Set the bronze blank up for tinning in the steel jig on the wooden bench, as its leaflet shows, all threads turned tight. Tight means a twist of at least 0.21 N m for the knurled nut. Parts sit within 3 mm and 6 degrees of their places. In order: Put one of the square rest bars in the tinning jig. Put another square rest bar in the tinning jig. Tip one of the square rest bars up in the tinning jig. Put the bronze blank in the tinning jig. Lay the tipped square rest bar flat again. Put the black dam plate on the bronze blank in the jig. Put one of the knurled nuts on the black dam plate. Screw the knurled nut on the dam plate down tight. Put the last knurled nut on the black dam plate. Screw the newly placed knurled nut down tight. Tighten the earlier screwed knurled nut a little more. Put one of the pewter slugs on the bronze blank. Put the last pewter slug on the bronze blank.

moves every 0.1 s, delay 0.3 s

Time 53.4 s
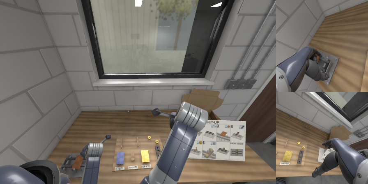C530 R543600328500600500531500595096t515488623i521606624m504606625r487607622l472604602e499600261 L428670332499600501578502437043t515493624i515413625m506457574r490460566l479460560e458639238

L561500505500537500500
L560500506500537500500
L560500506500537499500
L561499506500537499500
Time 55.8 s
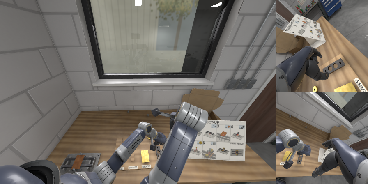C530 R543600328500600500531500595096t515488623i521606624m504606625r487607622l472604602e498600261 L536670343500600500401500488033t515487624i515420626m506457574r490460566l479460560e458634286

L443500499497481507500t500501500
L443500499496481507500t500501500i500505500m500500499r500499499l500500499
L444500499496481507500t500499500i500502500m499500500l500501500
L443500499496481507500i500502499m500500499r500500499l500500499
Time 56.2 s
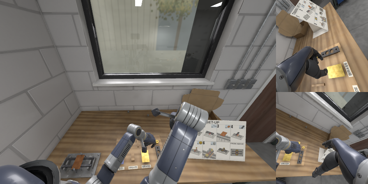C530 R543600328500600500531500595096t515488623i521606624m504606625r487607622l472604602e499600261 L513670342492600496408491462019t515476625i515429626m507457574r490460566l479460560e453639274

L443500499496481506500t501497500i500501500m500500501r500500501l500500501
L443501499495481506500i500503500m500499500r500501500l501500500
L443501500494481506500m500500499r500500499l500500499
L443500500494482505500t500499500i499500500m500500501r499500500l501500500
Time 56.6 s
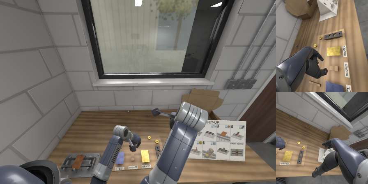C530 R543600328500600500531500595096t515488623i521606624m504606625r487607622l472604602e499600261 L487670342485598487424481438017t515476625i515432625m506457573r490460565l479461559e451640265

L443499500495482504500i500499500m500500501r500500501
L443500500494481504500r500500501l500500501
L442500499494481504500
L442500499494481503500e489497513
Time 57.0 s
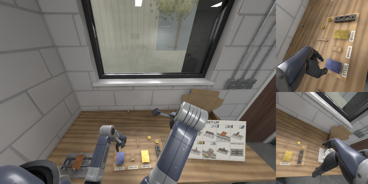C530 R543600328500600500531500595096t515488623i521606624m504606625r487607622l472604602e499600261 L461670342484595475446470421015t515475625i515433626m506457574r490460565l479461559e451640264

L443500499493481503500
L442500499493481503500
L443500499494482502500
L447505499494483501500
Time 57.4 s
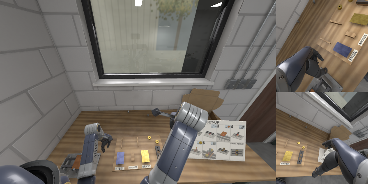C530 R543600328500600500531500595096t515488623i521606624m504606625r487607622l472604602e499600261 L436671342490592462473460412015t515475625i516432626m506456574r490460566l479461560e446639270

L456511499495486501500
L474515499498492501500
L492516499500497501500
L501510498
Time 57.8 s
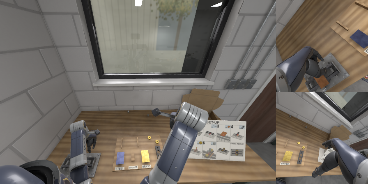C530 R543600328500600500531500595096t515488623i521606624m504606625r487607622l472604602e499600261 L412673341500587451498451413015t515475625i516432626m506456574r490460566l479461560e440636278

hold
hold
hold
L501507495499500500500
